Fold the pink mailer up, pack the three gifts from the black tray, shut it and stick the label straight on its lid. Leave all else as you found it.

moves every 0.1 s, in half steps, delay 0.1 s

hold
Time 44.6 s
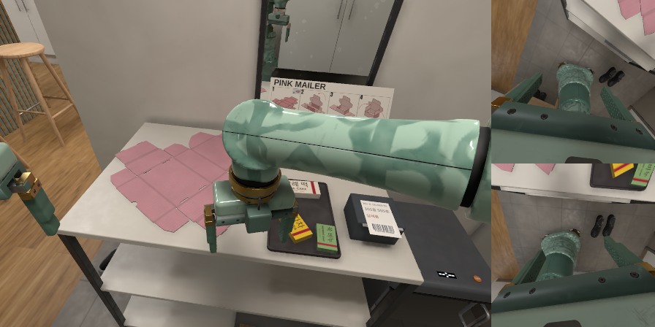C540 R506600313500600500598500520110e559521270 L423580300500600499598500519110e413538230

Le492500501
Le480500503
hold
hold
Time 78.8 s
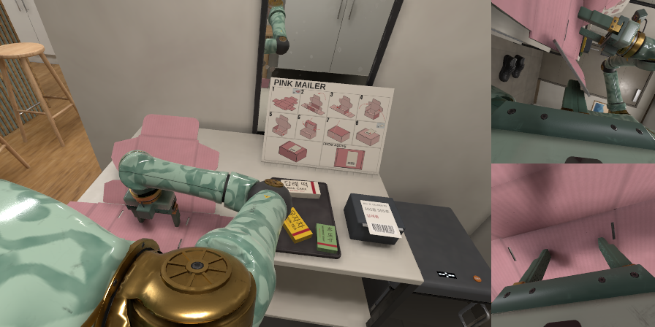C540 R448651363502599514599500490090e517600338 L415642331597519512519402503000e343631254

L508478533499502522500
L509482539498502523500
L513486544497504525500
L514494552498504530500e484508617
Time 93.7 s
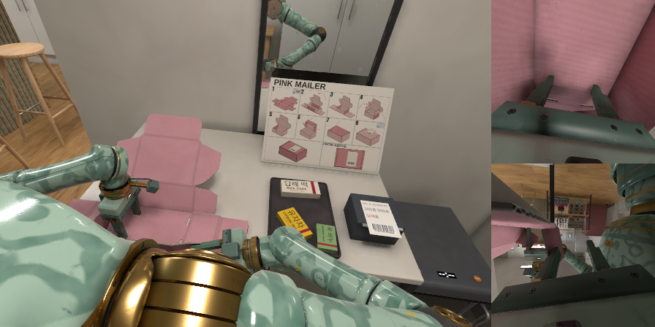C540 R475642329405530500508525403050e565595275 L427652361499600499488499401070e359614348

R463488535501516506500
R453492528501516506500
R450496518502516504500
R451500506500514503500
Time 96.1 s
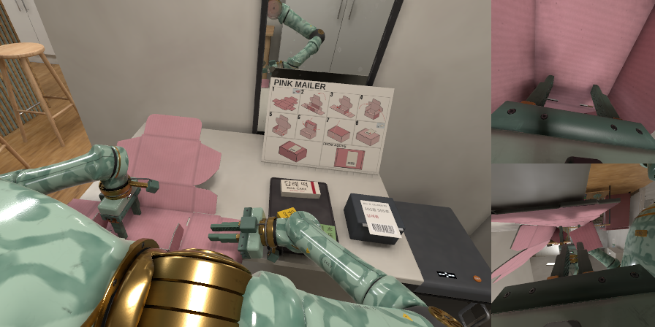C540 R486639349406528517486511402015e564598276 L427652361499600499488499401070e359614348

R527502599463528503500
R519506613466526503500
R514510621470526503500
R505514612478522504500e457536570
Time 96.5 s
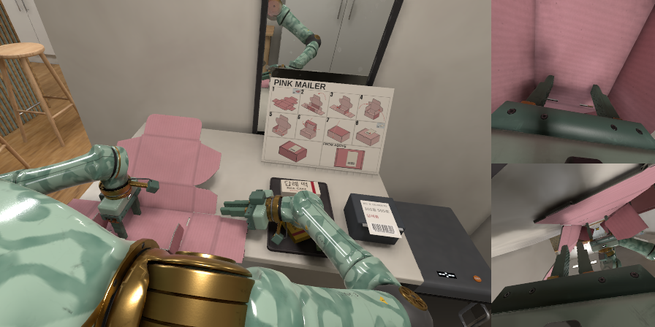C540 R491640371409531526468484407015e559604287 L427652361499600499488499401070e359614348

R496516591486518502500
R469516564493510500500
R447512536
R458508514
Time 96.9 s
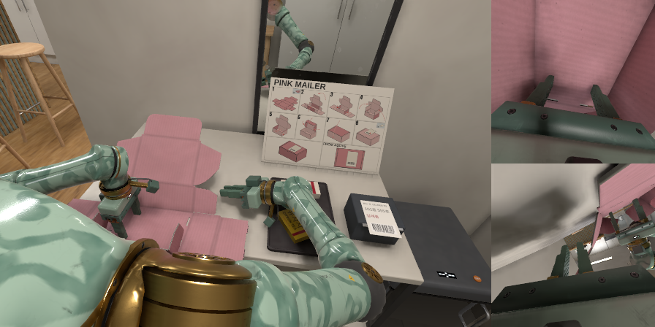C540 R488643388411532532460475412015e551610300 L427652361499600499488499401070e359614348

R482502504
R497502500500502500500
hold
hold
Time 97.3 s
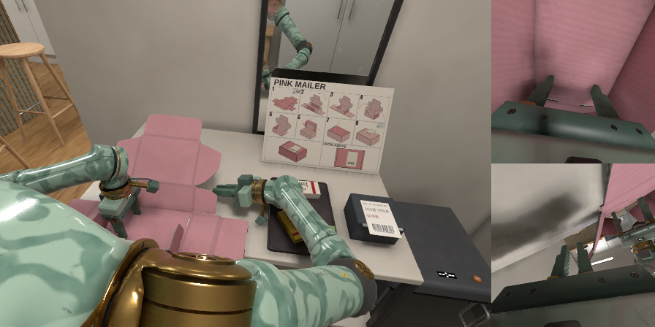C540 R484644389411533533459475412015e549611302 L427652361499600499488499401070e359614348

R495498484500496500518
R490498466500492503535
R486498458500490503500
R480496456500486503500
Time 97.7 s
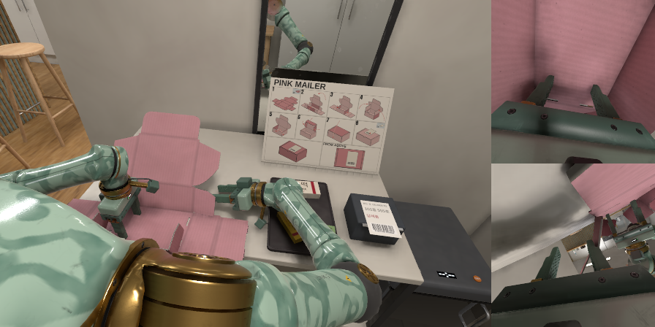C540 R483643384410532530462475411050e550611300 L427652361499600499488499401070e359614348

R466490465499482504500
R450488476500480507500
R441488489501480506500
R442492498501480506500
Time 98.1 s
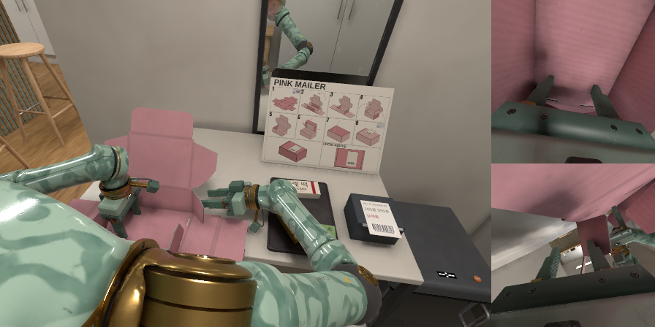C540 R475641377406528518474474407050e550612299 L427652361499600499488499401070e359614348

R446500506501480506500
R453502510499484504460
R468502504500490503460
R485498497500496500461
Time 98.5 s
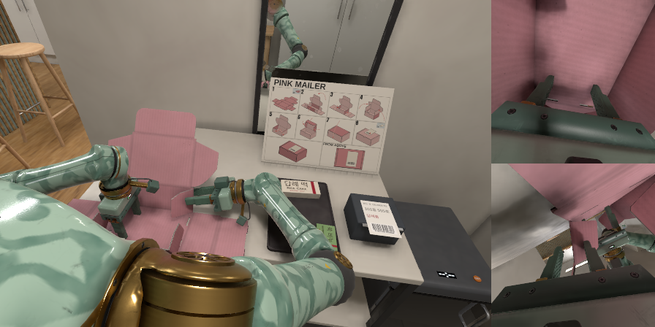C540 R465641378403525506488474404024e543614308 L427652361499600499488499401070e359614348

R493498490
R496500492
R496500495500502500500
R495500496500502500535
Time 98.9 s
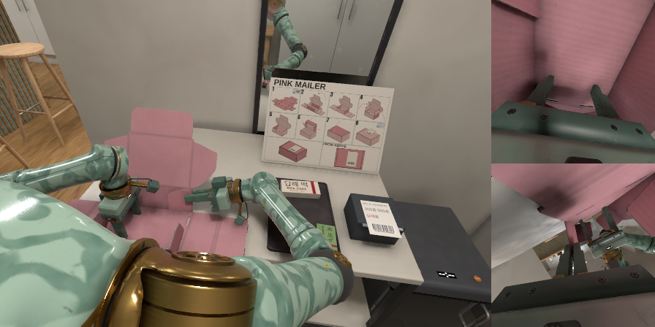C540 R464640377403525504489474404005e542614308 L427652361499600499487499401070e359614348

R498500496
R505500496500502500528
R522500501498506499500
R535502506498510499500
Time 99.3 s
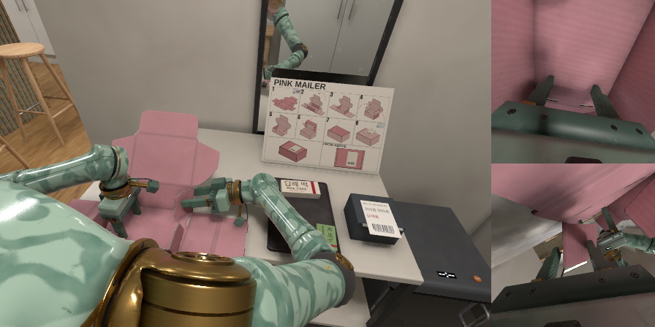C540 R464640376403525506488474404050e543615307 L427652361499600499487499401070e359614348

R544504507500512497500
R541504508500512497500
R524502505500508497500
R509500501
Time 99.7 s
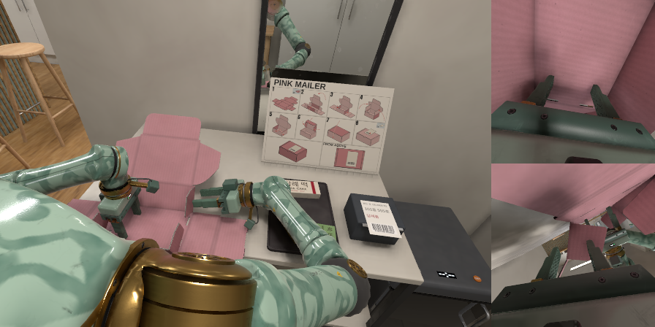C540 R473641377405527513479474406050e547613303 L427652361499600499487499401070e359614348

R502500501
hold
hold
R530488482525484486460
R560478465551468470460
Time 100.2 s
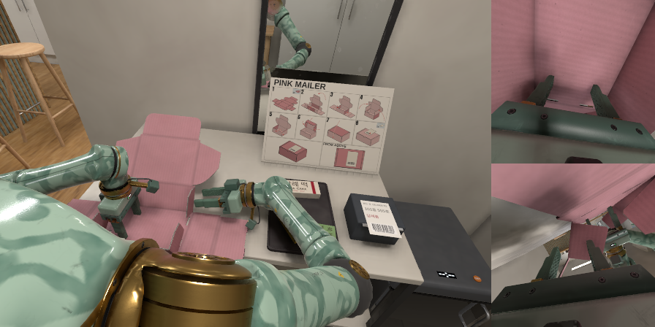C540 R473641378405528514479474406050e548613302 L427652361499600499487499401070e359614348

R579474456565460461461
R578480453569454459500
R572490456560444452500
R565500458547438445500
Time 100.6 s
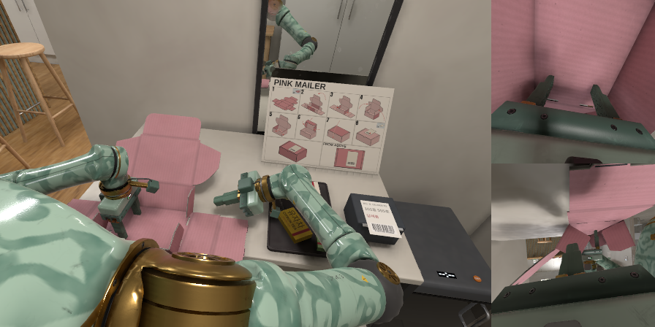C540 R488636369412547506504519402000e556604297 L427652361499600499487499401070e359614348

R557506462541438441500
R556510464539438439500
R553516464539438439500
R548518468538440441500
